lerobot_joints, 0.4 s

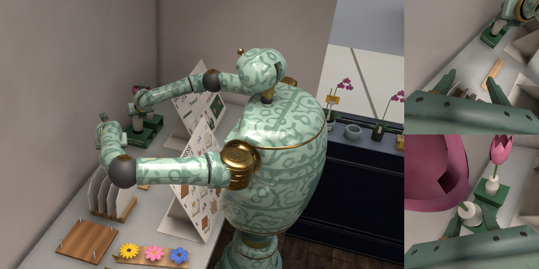R joints 82 16 -98 56 70 -90 123, 675 -240 158, 48 -46 -74, -70 -72 0, 43. L joints 97 37 -105 90 108 -43 6, 576 93 233, 35 -53 -77, -83 -56 1, 70. Torso joints 429. Base. Camera -263 1214 1303, 32 -74 -59, -91 -42 4
{"right_j1.pos": 82.4, "right_j2.pos": 16.2, "right_j3.pos": -97.5, "right_j4.pos": 55.6, "right_j5.pos": 70.1, "right_j6.pos": -89.9, "right_j7.pos": 122.7, "right_grip.pos": 39, "left_j1.pos": 96.8, "left_j2.pos": 37.2, "left_j3.pos": -105.3, "left_j4.pos": 90.2, "left_j5.pos": 108.4, "left_j6.pos": -43.3, "left_j7.pos": 5.6, "left_grip.pos": 64, "t1.pos": 429.3, "forward.pos": 0.0, "left.pos": 0.0, "turn_left.pos": 0.0}

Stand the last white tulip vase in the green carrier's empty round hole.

{"right_j1.pos": 82.0, "right_j2.pos": 15.8, "right_j3.pos": -97.6, "right_j4.pos": 55.4, "right_j5.pos": 69.8, "right_j6.pos": -89.8, "right_j7.pos": 123.1, "right_grip.pos": 34, "left_j1.pos": 96.8, "left_j2.pos": 37.3, "left_j3.pos": -105.3, "left_j4.pos": 90.3, "left_j5.pos": 108.4, "left_j6.pos": -43.3, "left_j7.pos": 5.7, "left_grip.pos": 64, "t1.pos": 429.3, "forward.pos": 0.0, "left.pos": 0.0, "turn_left.pos": 0.0}
